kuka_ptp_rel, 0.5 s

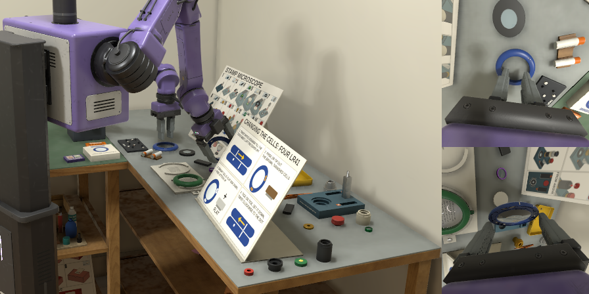R joints 136 -13 13 123 36 27 59, 486 -164 110, 53 -11 -84, 85 -1 53, 90. L joints 88 31 64 75 74 75 -76, 572 191 49, 0 0 -100, -99 14 0, 27. Torso joints 789. Base. Camera -912 -1469 742, 69 65 -31, 69 -72 4

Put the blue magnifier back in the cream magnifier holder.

R: PTP_REL {A1 -2.78, A2 -3.28, A3 7.51, A4 0.64, A5 -3.51, A6 12.90, A7 -31.95}
R: GRIP(79.9)
L: PTP_REL {A1 0.04, A2 0.04, A3 0.00, A4 0.06, A5 -0.01, A6 0.02, A7 0.01}
